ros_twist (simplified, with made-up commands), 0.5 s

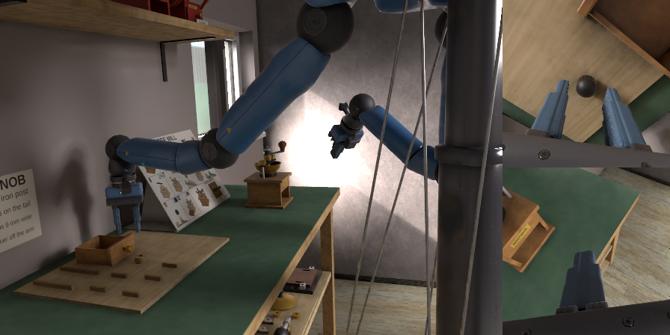R 495 -172 981, 69 -13 -71, -17 -99 1, 0. L 583 513 848, 0 0 -100, 37 93 0, 40. Base. Camera -627 824 1219, 85 -50 -18, -52 -85 -6

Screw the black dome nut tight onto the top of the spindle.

right_twist: {linear: {x: 0.000, y: 0.000, z: 0.000}, angular: {x: 0.00, y: 0.00, z: 0.00}}
right_gripper: {position: 0.001}
left_twist: {linear: {x: 0.001, y: -0.001, z: -0.045}, angular: {x: 0.00, y: 0.00, z: 0.00}}
left_gripper: {position: 0.040}
cmd_vel: {linear: {x: 0.000, y: 0.000}, angular: {z: 0.000}}
